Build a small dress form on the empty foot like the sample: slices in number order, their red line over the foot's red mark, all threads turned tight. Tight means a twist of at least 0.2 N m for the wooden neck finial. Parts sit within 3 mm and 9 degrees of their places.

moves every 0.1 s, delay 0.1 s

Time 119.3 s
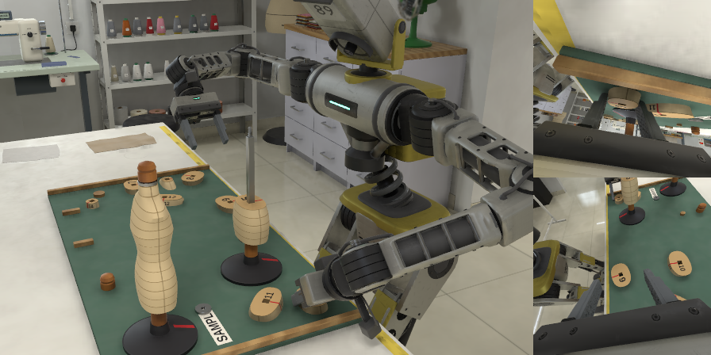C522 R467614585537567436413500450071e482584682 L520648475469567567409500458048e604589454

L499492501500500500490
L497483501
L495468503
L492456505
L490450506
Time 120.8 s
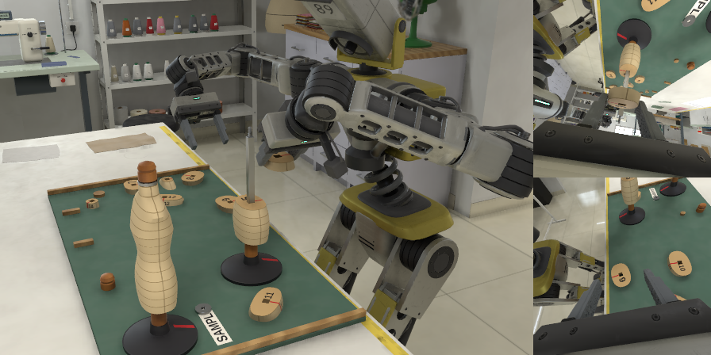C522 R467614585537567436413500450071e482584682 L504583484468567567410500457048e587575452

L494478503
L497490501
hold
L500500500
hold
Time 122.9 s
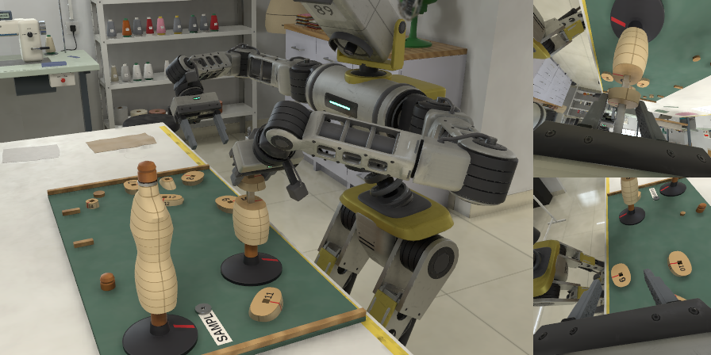C522 R467614585537567436413500450071e482584682 L493605503470567568409500459048e579579451

L500517500
hold
hold
L500500500
hold
R499500500 L500500500500500500517
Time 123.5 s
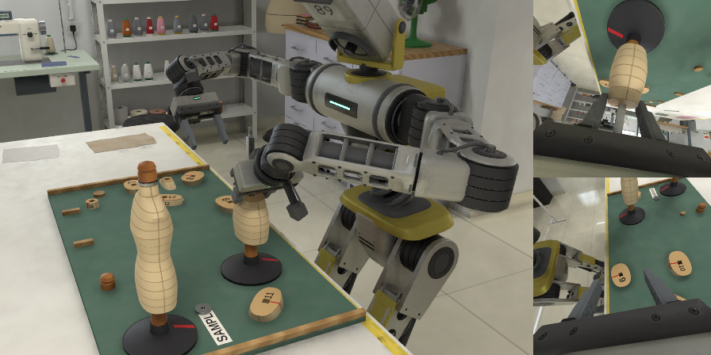C522 R467614585537567436413500450071e482584682 L493612503470567568409500459048e580582451

R494503502
R487506504501500501500 L500500499
R476511506502501501500 L502498496
R466515509503502501500 L504496491
R461518511503502502500 L507492483
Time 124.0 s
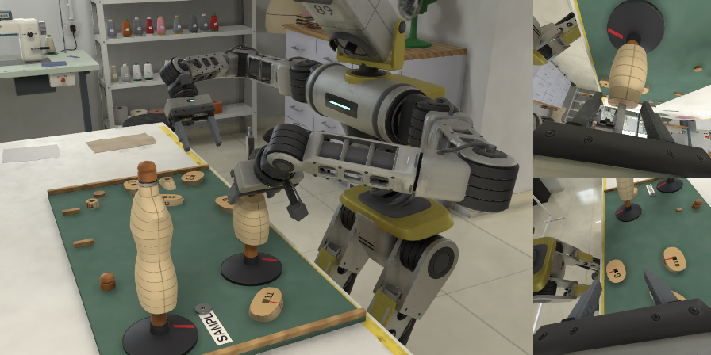C522 R460617586536568436413500451071e481585681 L493611502470567568409500459065e580582451

R459518511504502502497 L511490477
R459518511504502502500 L517490475
R459519511504502503500 L524492476
R459519512504502503500 L534495482500499500500
R459518511504502502496 L542499489500498500500
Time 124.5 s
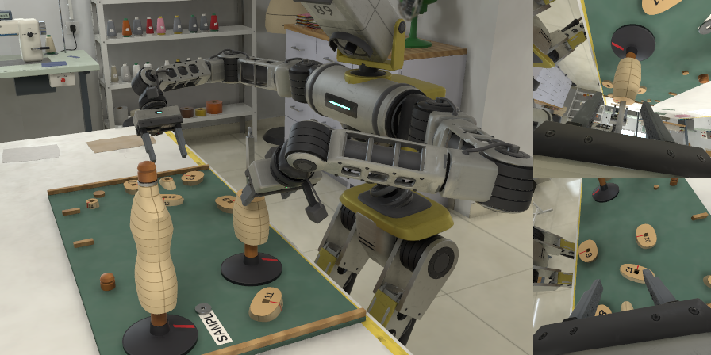C522 R438627592532573440411500454068e473587675 L501607491469567568409500459065e589582451

R460518511504502502500 L545503496500498500500
R463516510504502502500 L546506502500498500500
R473512507503501502500 L547509506500498499500
R483508504e493499490 L547510508500498499500
R491504502501501501500 L546509509500498500500e547505528
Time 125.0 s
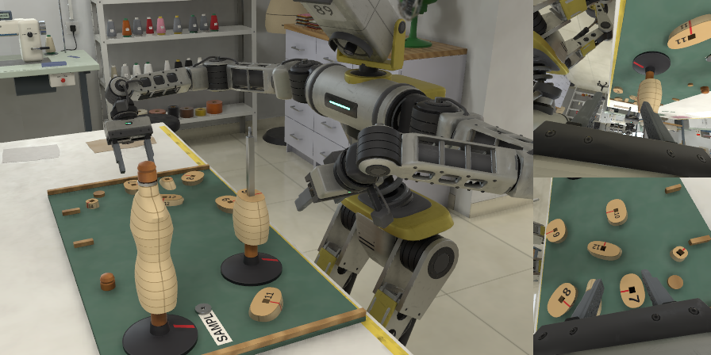C522 R418636597528578444410500456064e465590664 L526609490466567566411500455065e615584459

L545509509501498500500e545507533
L544509508501498499500e541507537
L541509507500498499500e536506537
L530507505
R500501501 L520504503
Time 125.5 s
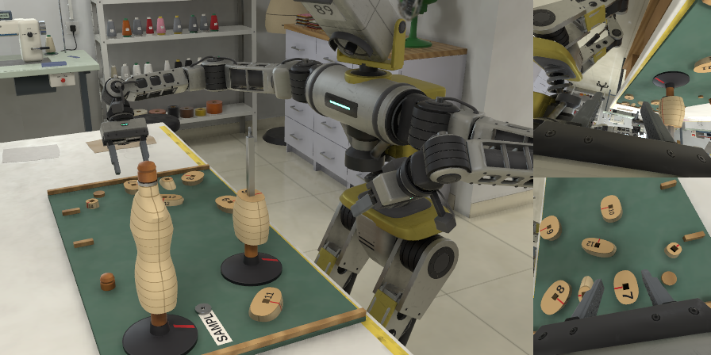C522 R416637598527579444410500457064e464590663 L550614495463567564413500450065e639587478

L509501501500500500500
hold
L500500500
hold
R500501500
R500507500
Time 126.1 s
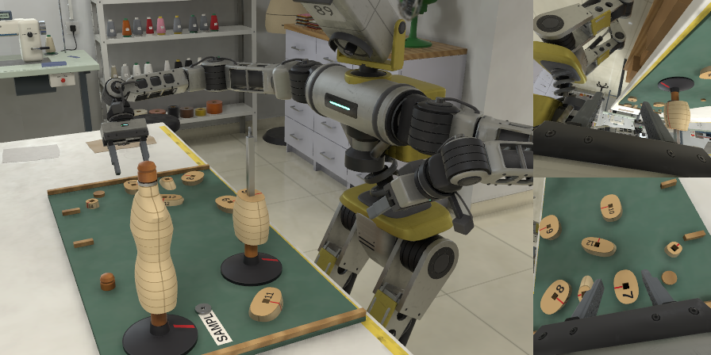C522 R416637598527579444410500457064e464590663 L555615496463567564413500450065e643588484

R499514500
R499520500
R500522500
R500518500
R500512500
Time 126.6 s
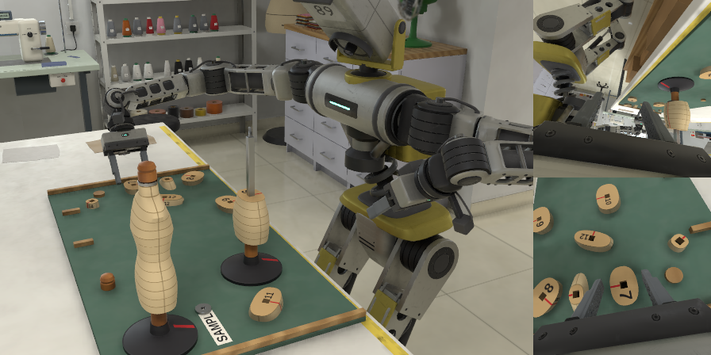C522 R416645598527579444410500457064e464592662 L555615496463567564413500450065e643588484

R500506500
hold
hold
R500500500500500500460
R500500500500500500460
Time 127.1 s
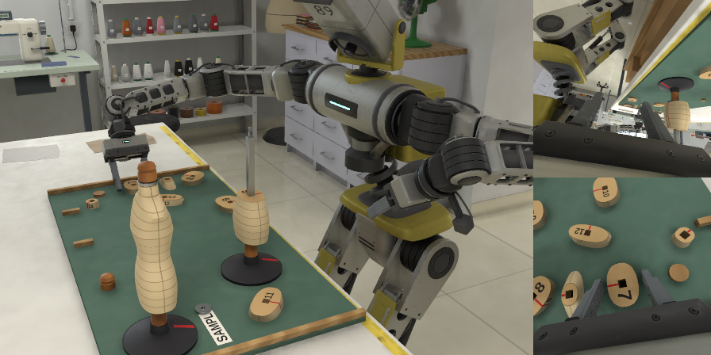C522 R416648598527579444410500457064e464593662 L555615496463567564413500450065e643588484

R500500500500500500460
R500500500500500500490
R502497498500500500490
R505491494500500500490
R509481488
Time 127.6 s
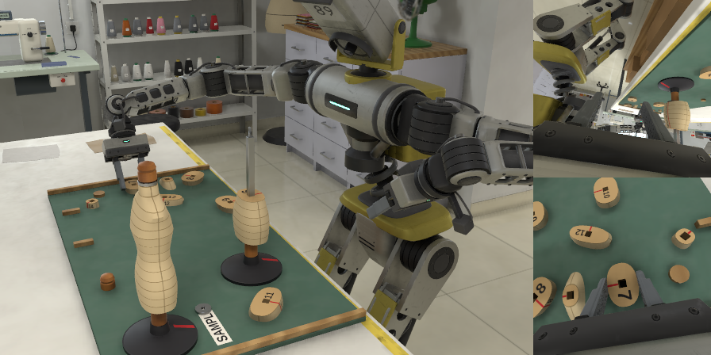C522 R416647597527579444410500457046e464593662 L555615496463567564413500450065e643588484

R515471481
R521466475
R524465471
R525467469e499488500
R526468468
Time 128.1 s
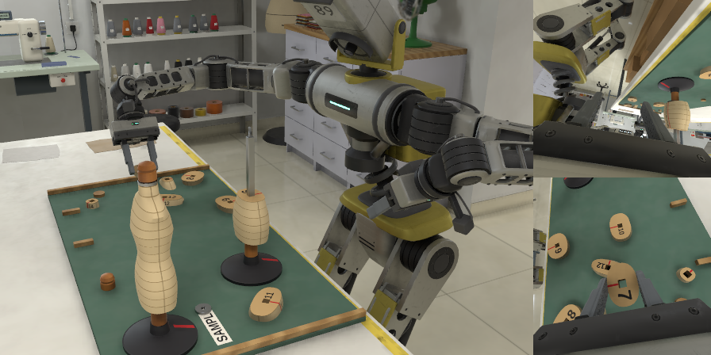C522 R427631585526579445410500457046e465589665 L555615496463567564413500450065e643588484

R528469467
R528470466
R528471466
R528472466
R528472465
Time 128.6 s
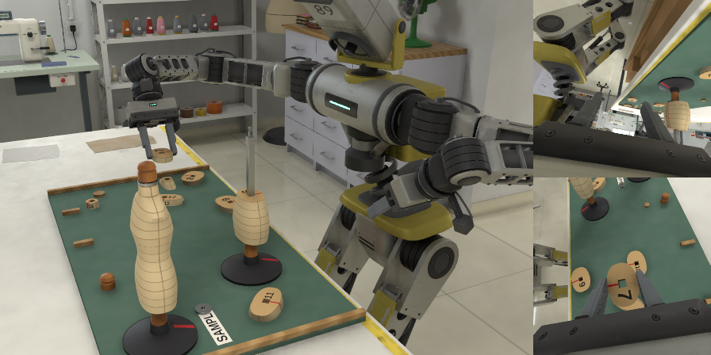C522 R442614567526579445410500457046e462584660 L555615496463567564413500450065e643587484

R529472465
R529473465
R528473465e490483474
R528473465
R529473465
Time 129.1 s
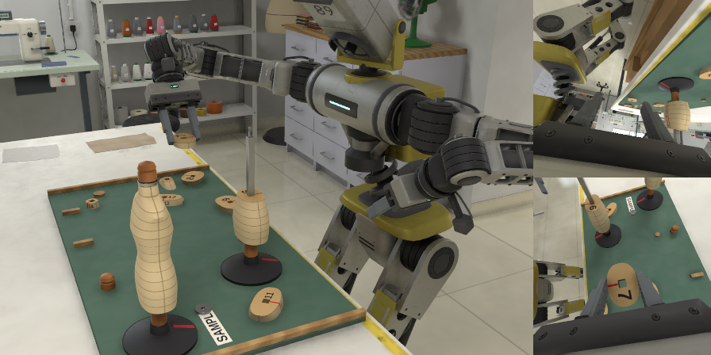C522 R457601550527579445410500457046e456577648 L555615496463567564413500450065e643588484

R529473465
R529473465
R529473465
R528473465
R528473466e505475464
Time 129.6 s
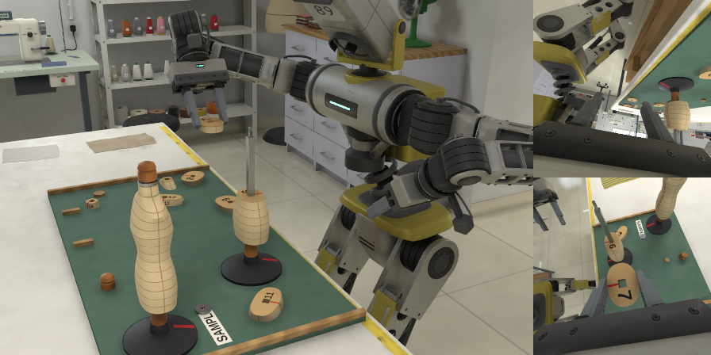C522 R475584529527579445410500457046e454567629 L555615496463567564413500450065e643588484

R527474468
R522478474
R515484482
R508491490
R503496496
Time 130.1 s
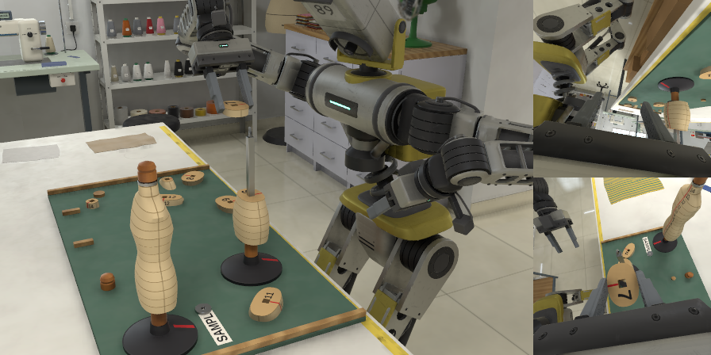C522 R487573515527579445410500457046e458556612 L555615496463567564413500450065e643587484

hold
hold
hold
R504501492
R508502482
R512503473
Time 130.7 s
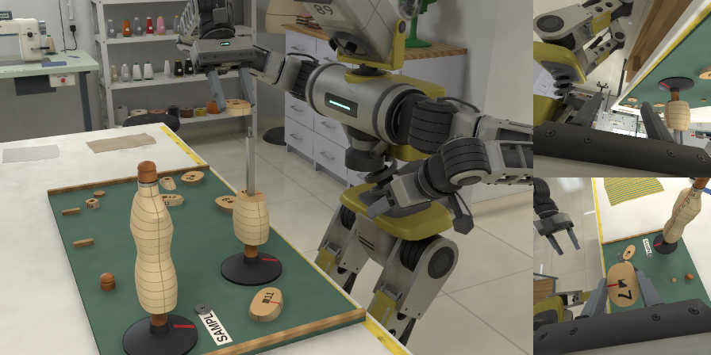C522 R488572513527579444410500457046e458555609 L555615496463567564413500450065e643587484

R513503469
R511505475
R507508485
R502512494
R501517499
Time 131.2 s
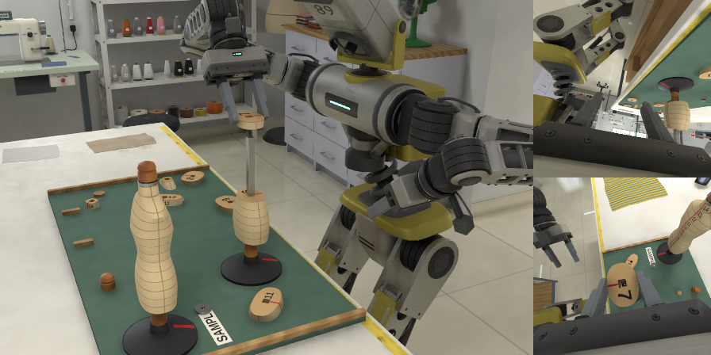C522 R494575501527579445410500457046e462554597 L555615496463567564413500450065e643587484

R500525500
R500533500
R500541500
R500546500e493517504
R500545500
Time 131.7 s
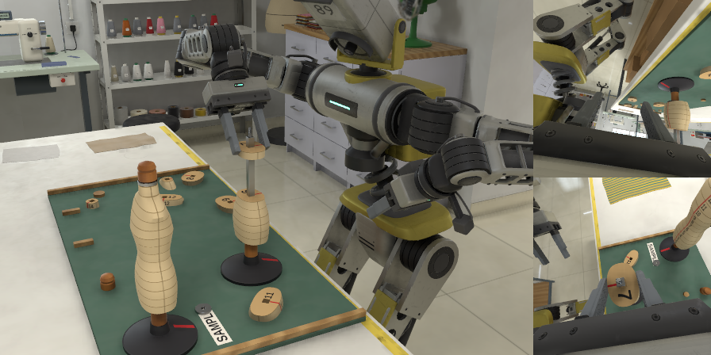C522 R494591500527579444410500457046e459562598 L555615496463567564413500450065e643587484

R500539500
R500526500
R500514501
R500505500
hold
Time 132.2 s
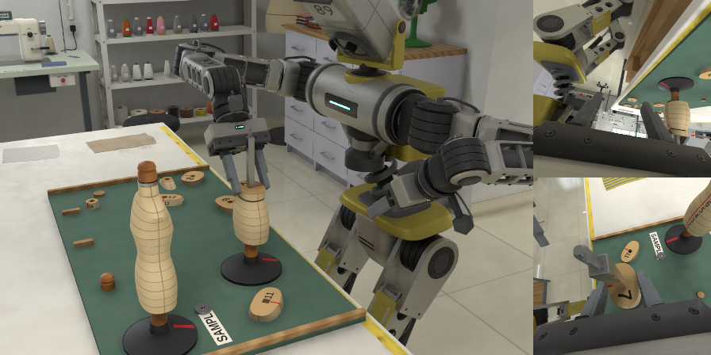C522 R494608500527579444410500457046e457569599 L555615496463567564413500450065e643587484

R500501500
hold
R500501500500501500517
hold
hold
hold
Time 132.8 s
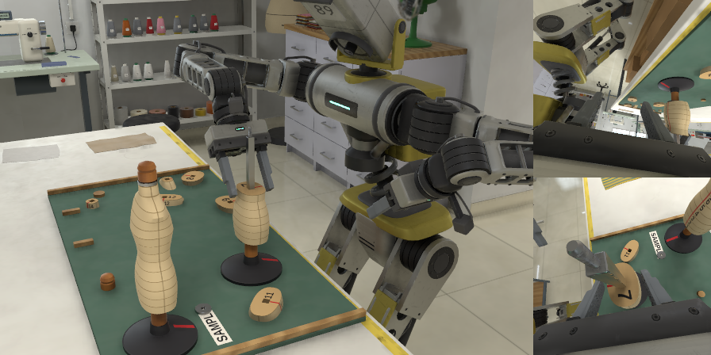C522 R494609500526579444410500457062e457569599 L555615496463567564413500450065e643587484

R500499501
R498497505
R495495510
R492492517
R489490525500499500500
R486492533502497501500
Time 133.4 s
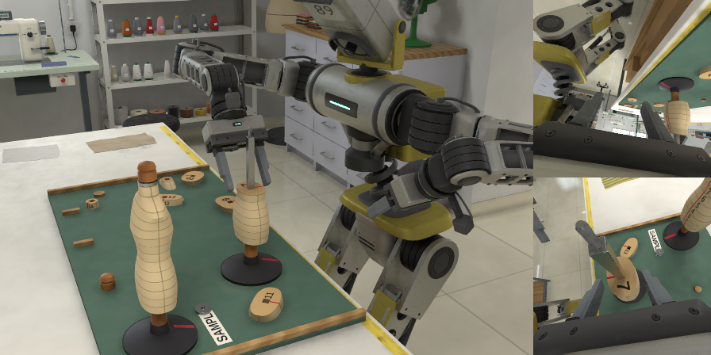C522 R492607504526579444410500457063e455568603 L555615496463567564413500450065e643587484

R484496539504495502500
R483501544505493503500
R482506548507491503505
R482511549508489504500e500504534
R483514549508488505505e502504533
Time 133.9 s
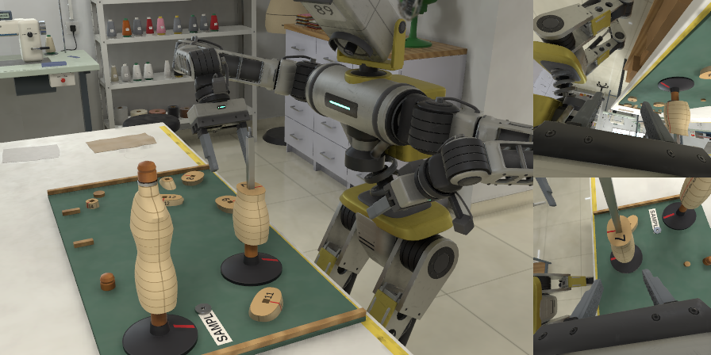C522 R483605526528583453414500448068e453570622 L555615496463567564413500450065e643587484

R484515549508488506500e503506532
R484517549508488506506e504508531
R483518548508488506500e506506532
R483519548507489506504 L500501500
R484518548507489506500
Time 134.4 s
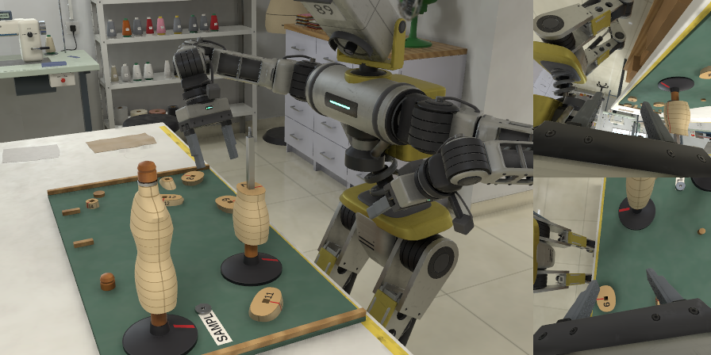C522 R473614553527592471428499430079e454573640 L555615496463567564413500450065e643587484

R484519548507489507505
R484519548506488507500
R484519548506488507500
R484519547506489508500
R484519547505489508500
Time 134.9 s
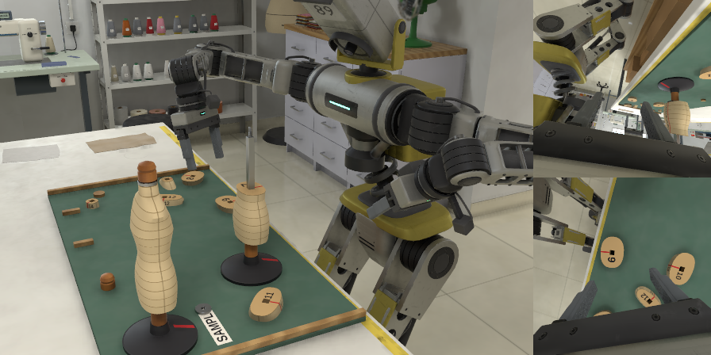C522 R464624579519597487445499416088e461578658 L555615496463567564413500450065e643587484

R484519547505489508500
R484519547505489508500
R484518545504489507500
R485515541503490507500
R489511531502493506500
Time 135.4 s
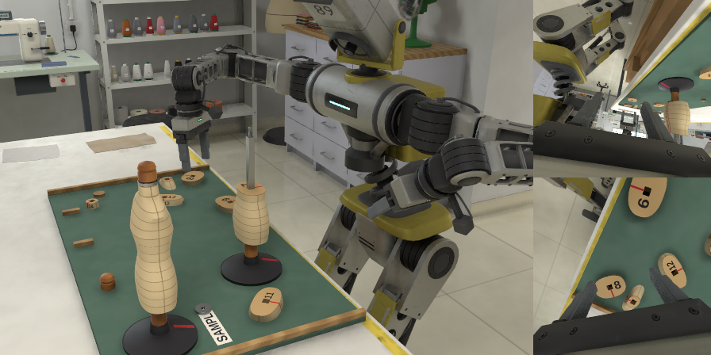C522 R454635605506600497464500407088e473583675 L555615496463567564413500450065e643587484

R493507520502495504500
R497504509
R499501502
hold
hold
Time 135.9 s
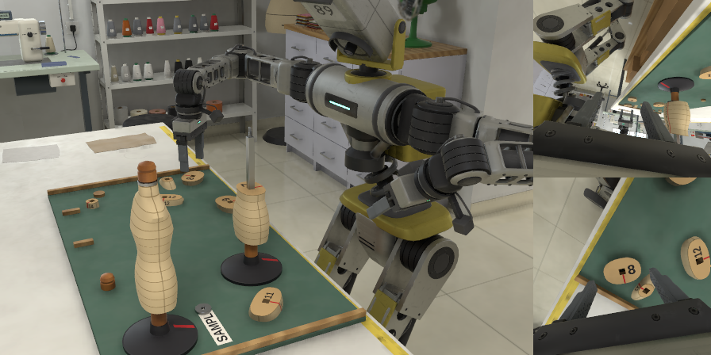C522 R451638615500600500472500404088e480584681 L555615496463567564413500450065e643587484

hold
R500507500
R500515500
R500520500
R500522500
R500518500
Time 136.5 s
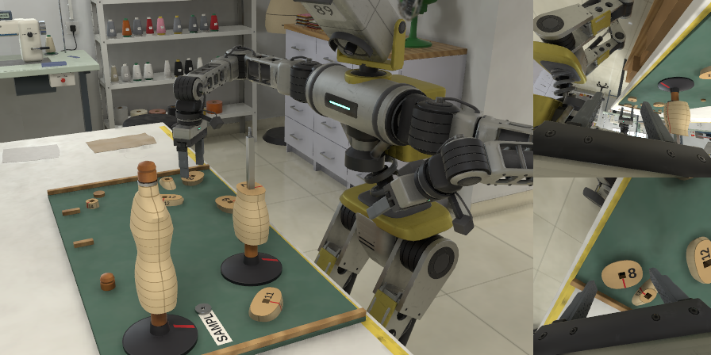C522 R451644615500600500471500404088e480585680 L555615496463567564413500450065e643587484

R500512500
R500506500
hold
hold
R500500500500500500460
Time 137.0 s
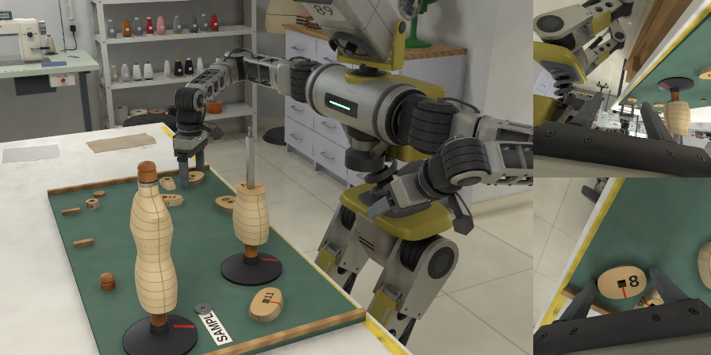C522 R451650615500600500471500404088e479586680 L555615496463567564413500450065e643587484

R500500500500500500460
R500500500500500500460
R500500500500500500490
R501499500500500500490
R502496497500502500490
R503493494500504500500
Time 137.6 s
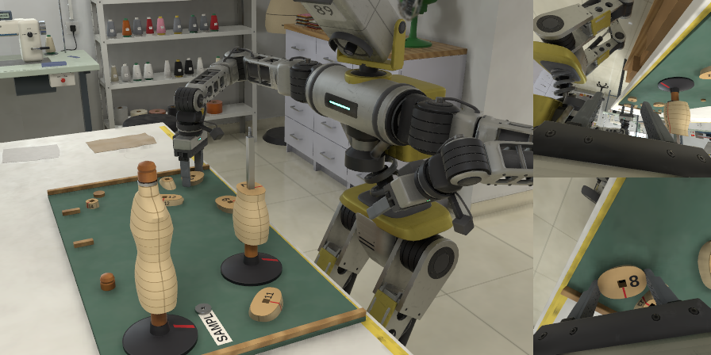C522 R451649615500600500471500404072e479586680 L555615496463567564413500450065e643587484

R505490489500509500500
R507489486500514500500
R508490483500517500500e489495491 Le500500499
R508491482500518500500
R508492482500518500500
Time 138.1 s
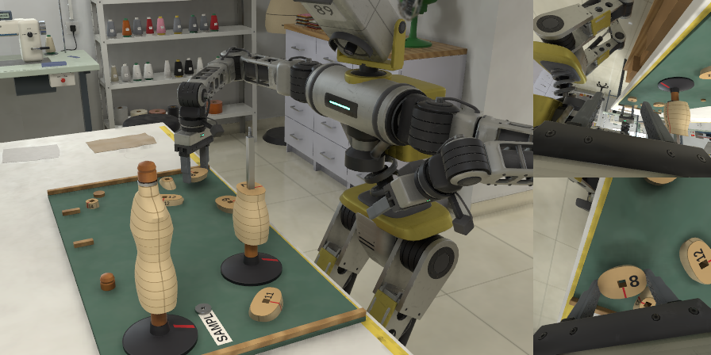C522 R454645608500600500453500412072e476585677 L555615496463567564413500450065e643588484

R509495482500518500500
R509496481499518500500
R509496481499519500500
R509496481500519500500
R509497481500519500500
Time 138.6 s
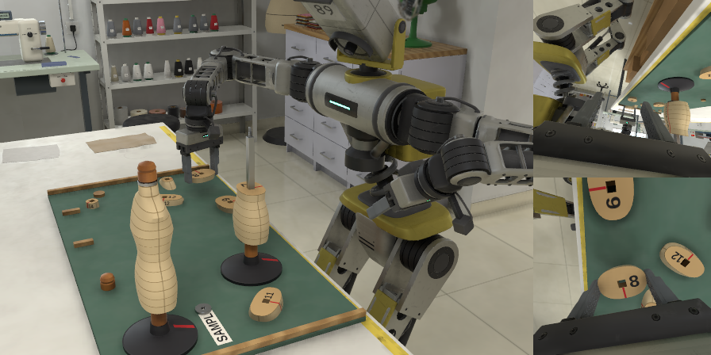C522 R459641598500600500425500434072e469584670 L555615496463567564413500450065e643588484

R509498481500519500500
R509498481500518500500e487496481
R509499481500518500500e488493482
R509499482500519500500e489495482
R509499482500519500500
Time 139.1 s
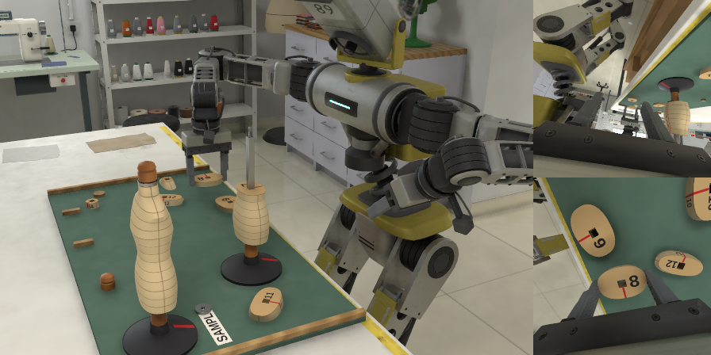C522 R464640588500600500407500463072e462582660 L555615496463567564413500450065e643588484

R508499481499518500500
R509500481499518500500
R509501481500519500500
R509501481500519500500
R509501481500519500500
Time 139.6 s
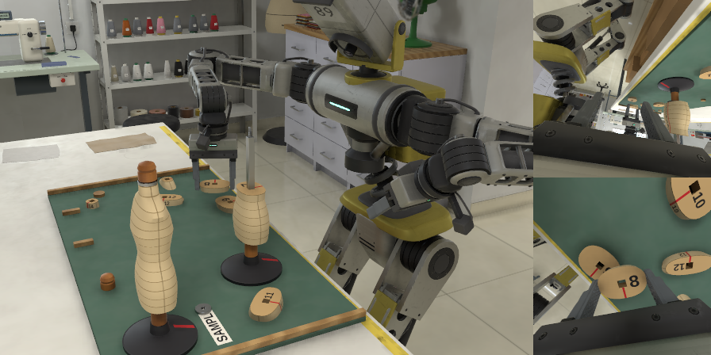C522 R469640578500600500400500498072e456581648 L555615496463567564413500450065e643588484

R509502482500519500500
R509502482500518500500
R509502482499518500500
R508502482499519500500
R508503482500519500500
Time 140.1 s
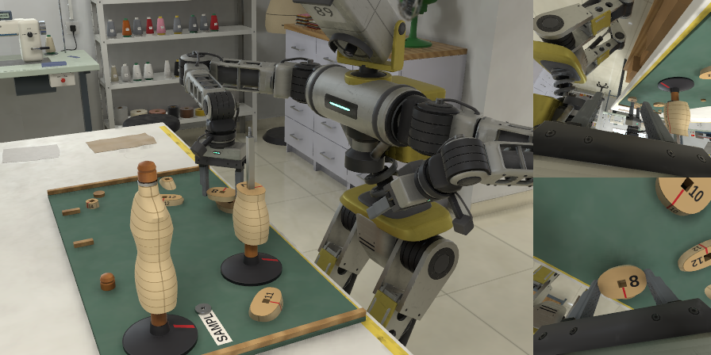C522 R475641568500600500406500533072e453581636 L555615496463567564413500450065e643588484

R509504482500518500500
R509504483500518500500
R509505483500518500500
R509506483500519500500
R509506483500519500500
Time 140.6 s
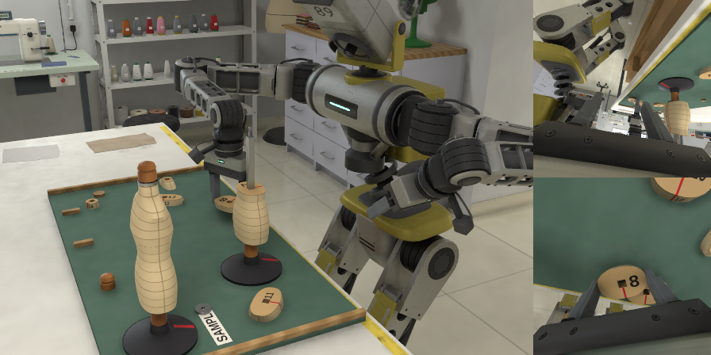C522 R479643558500600500423500564072e451583624 L555615496463567564413500450065e643588484

R508507484499518500500
R507508485499517500500
R506508488500515500500e501501484
R506508490500513500500
R504506493500509500500
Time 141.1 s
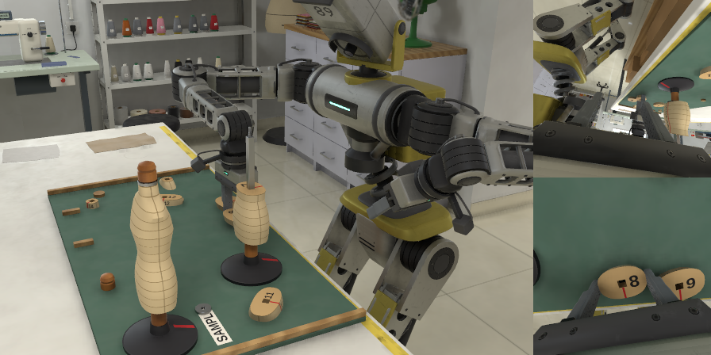C522 R484647550500600500448500585072e452584614 L555615496463567564413500450065e643588484

R502505496500506500500
hold
hold
hold
R500500500500500500517
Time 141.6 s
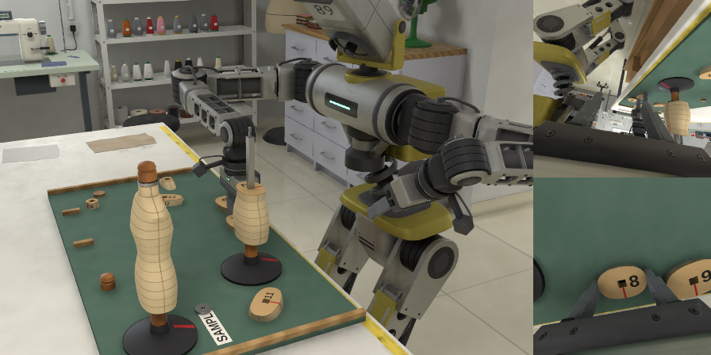C522 R485649548500600500457500590072e452586611 L555615496463567564413500450065e643588484

hold
hold
hold
R500497500
R500492500
R500484500
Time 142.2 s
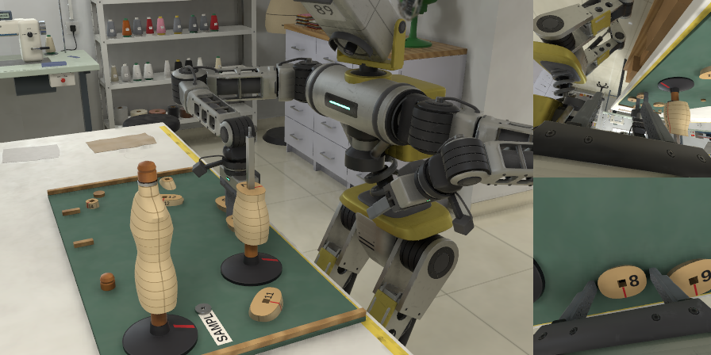C522 R485649548500600500457500590089e452585611 L555615496463567564413500450065e643588484

R500477500500498500500
R500476500499495502500
R500482499498491504500
R500489499498488505500
R500495499497485505500
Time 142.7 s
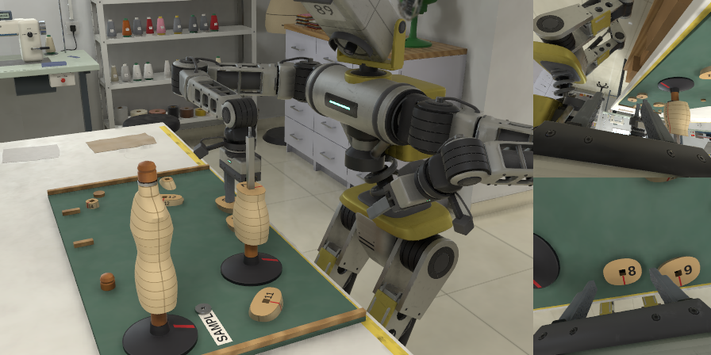C522 R485639548497600498450500587089e452580611 L555615496463567564413500450065e643588484

R500497499496483505500
R500498499495483505500
R500499499495484505500
R500499499495483505500
R500499499495483505500
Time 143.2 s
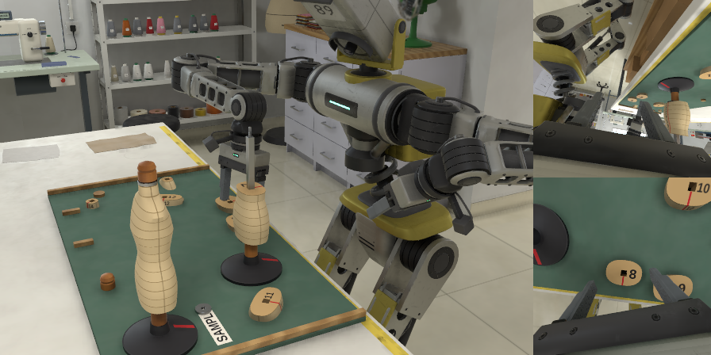C522 R485637547489599488426500568089e452578614 L555615496463567564413500450065e643588484

R500499500494483504500
R501499499494483503494
R500499499494484503500
R500499499493484503493e500500518
R500500499493483503500
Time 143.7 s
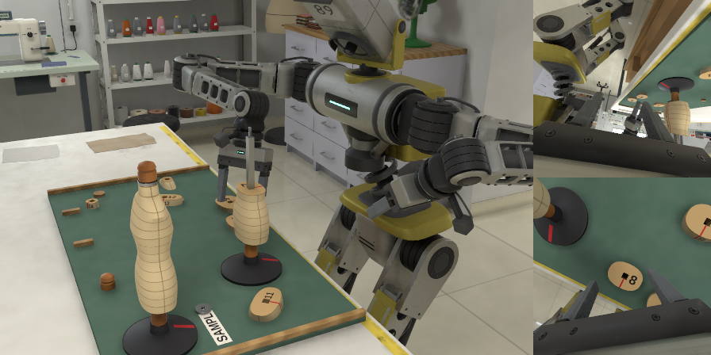C522 R485636546488596474409500541083e451580621 L555615496463567564413500450065e643588484

R500500500493483502496
R501500500493483501500
R500500499493483501497
R500501499493484501500
R501501500493484500500
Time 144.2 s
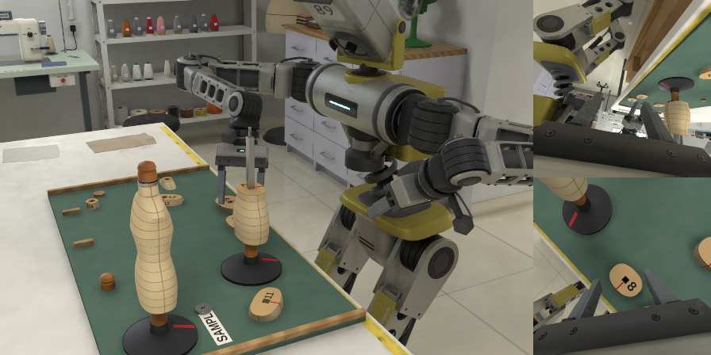C522 R485636546496591458400500509071e452582632 L555615496463567564413500450065e643588484

R501501500493483500500
R500500500493483499500
R500500500493483499500
R501501500493483498500
R500501500494484498500
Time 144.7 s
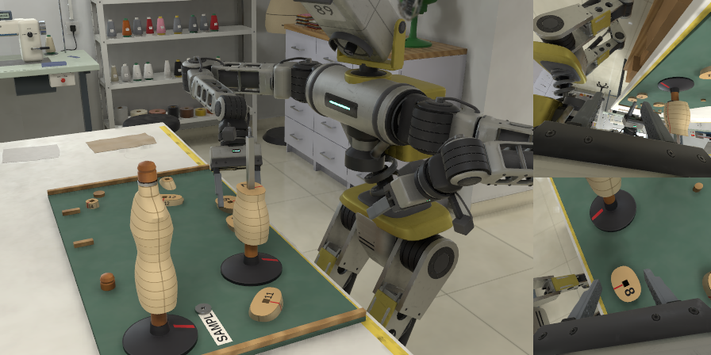C522 R486636546512584447403500478071e454586643 L555615496463567564413500450065e643588484

R500501500495487498500
R500500499496491499500e501499505
R500500499497495500500 Le500501500
R500499500499498500500
hold
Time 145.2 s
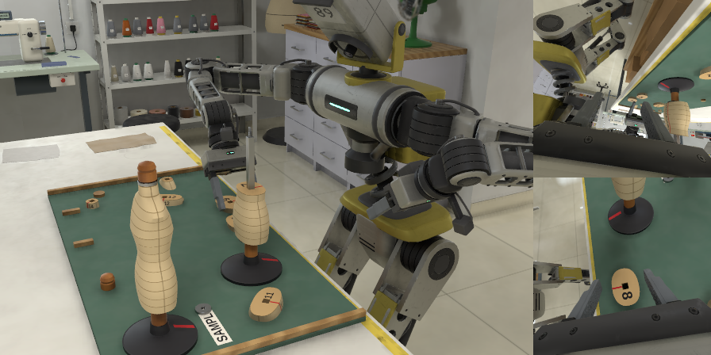C522 R486637546526579444409499458071e455587647 L555615496463567564413500450065e643589484

hold
hold
R500508500
R500515500
R500520500500499500500
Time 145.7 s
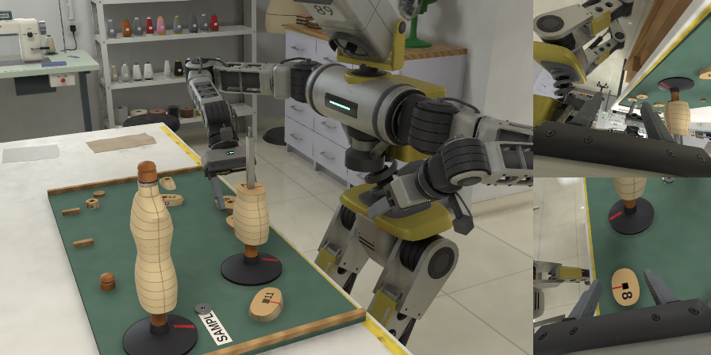C522 R486638546526579444409500458071e456587647 L555615496463567564413500450065e643588484

R500522501
R500519501
R500512500
R500506500
hold
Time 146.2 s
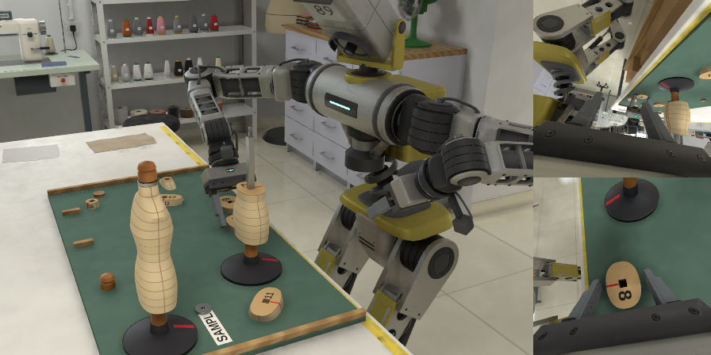C522 R486648546526579444410500457071e456592646 L555615496463567564413500450065e643588484

R500500500
R500499500500500500460
R500499500500500500460
R500500500500500500460
R500500500500500500490
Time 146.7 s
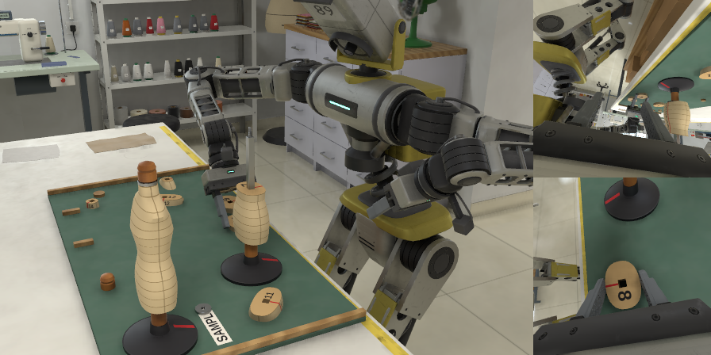C522 R486648546526579444410500457053e456592646 L555615496463567564413500450065e643588484

R500499499500500500490
R500493498500500500490
R500484496
R500472493
R500462490
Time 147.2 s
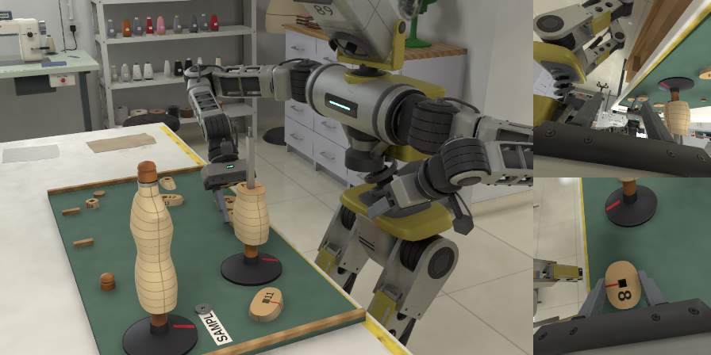C522 R486643545526579444410500457052e455591645 L555615496463567564413500450065e643588484

R501456486
R500454484
R500454482
R500454481
R500454480
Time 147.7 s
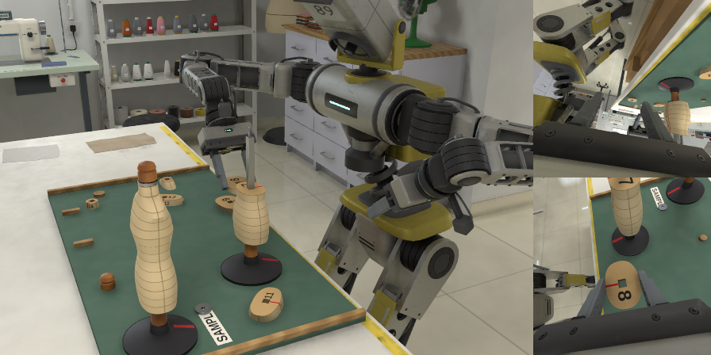C522 R486619537526579445410500457052e453581638 L555615496463567564413500450065e643588484

R500455480e499476478
R500456479e501474477
R500456479
R500455479
R500455479
